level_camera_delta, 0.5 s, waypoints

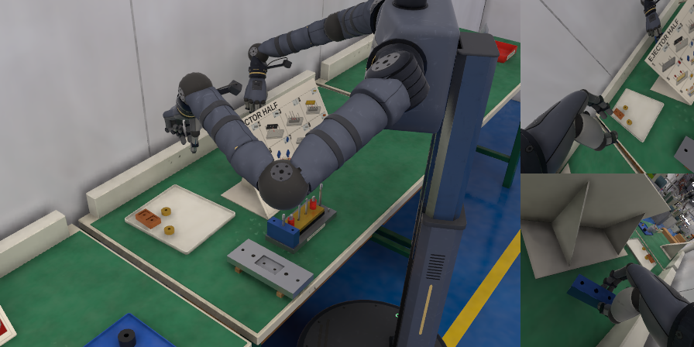R 2 1017 1824, 0 100 -1, -7 -1 -100, 22, tips 15 28 124, 25 65 125, 8 65 125, -10 43 56, -22 41 51. L -172 763 1244, 0 100 0, 45 0 -89, 31, tips 15 -24 125, 24 -70 125, 6 -70 125, -10 -40 66, -21 -39 60. Base. Camera 1115, 0 57 82, 100 0 0

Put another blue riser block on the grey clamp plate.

R538463537500502500486t505535484i496481493m498482492r500500500l501500500 L500500500500500500500t500500500i500500500m500500500r500500500l499500499 B500500501
